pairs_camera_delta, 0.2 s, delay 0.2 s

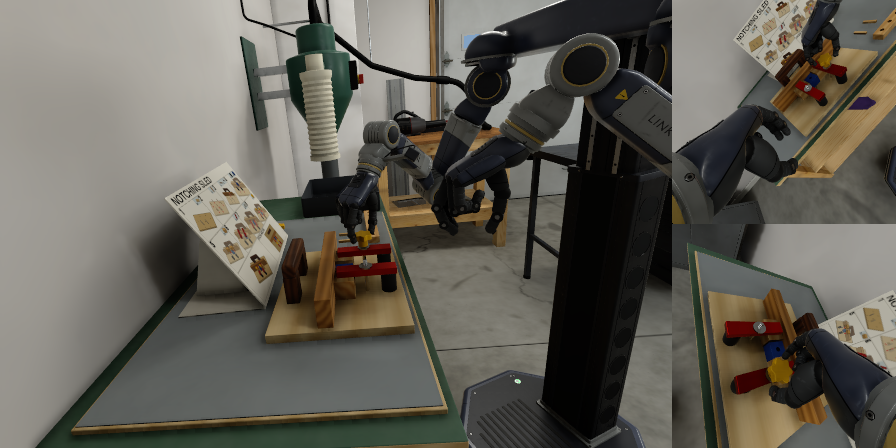R 61 22 805, 11 94 34, -70 31 -65, 31, tips 14 15 124, 16 79 125, 7 43 72, -10 41 62, -21 39 57. L 209 1 535, 10 94 33, 94 2 -35, 38, tips 15 -20 124, 24 -73 125, 7 -73 125, -10 -40 66, -21 -39 60. Base. Camera 417, -11 -94 -33

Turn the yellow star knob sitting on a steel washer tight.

R: position x=+0 y=+0 z=+0 rotation rx=-5.4 ry=-43.0 rz=-15.4 grip=+1 thumb thumb_x=+1 thumb_y=+0 thumb_z=+0 index index_x=-1 index_y=+0 index_z=+0 middle middle_x=+0 middle_y=+0 middle_z=+1 ring ring_x=+0 ring_y=+0 ring_z=+3 little little_x=+0 little_y=+0 little_z=+2 | L: position x=-1 y=+0 z=+0 grip=+1 thumb thumb_x=+0 thumb_y=+0 thumb_z=+0 index index_x=+0 index_y=+0 index_z=+0 ring ring_x=+0 ring_y=+0 ring_z=+0 little little_x=+1 little_y=+0 little_z=-1 | base forward=+0 left=+0 turn_left=+0.0
